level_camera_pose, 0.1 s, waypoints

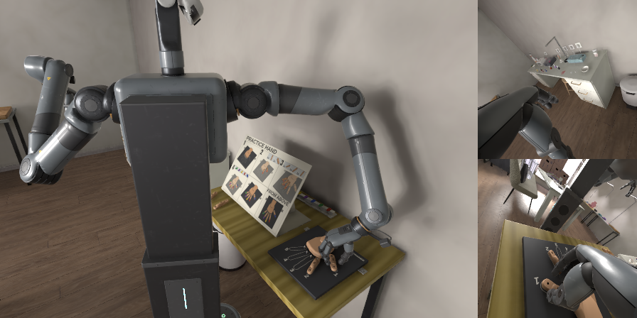R 325 671 651, -2 100 0, -99 -1 13, 25, tips 17 26 124, 25 68 125, 6 68 124, -13 40 67. L -662 275 1028, 0 100 0, 10 0 -99, 96, tips 17 13 122, 29 -106 123, 6 -107 125, -18 -107 121. Base. Camera 716, 0 42 91, 100 0 0
R581668413498600500401499513025t500500500i500500500m500500500r500500500 L334569507500600500510500401096t500500500i500500500m500500500r500500500 B500500500

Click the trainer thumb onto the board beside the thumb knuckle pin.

R582670413499600500401499513024m500499500r500500499 B500500499
